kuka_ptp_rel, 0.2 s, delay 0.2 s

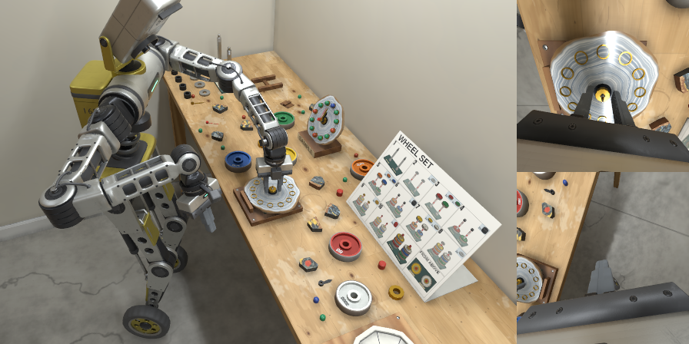R joints 115 94 -105 126 -101 90 60, 356 -413 202, 26 -14 -96, -48 -88 0, 0. L joints 87 -16 -110 42 -78 75 162, 501 -97 60, 0 0 -100, 96 27 0, 33. Torso joints 467. Base. Camera 541 -1175 1088, -6 74 -66, 99 10 2

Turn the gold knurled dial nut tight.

R: GRIP(0.8)
L: GRIP(18.9)
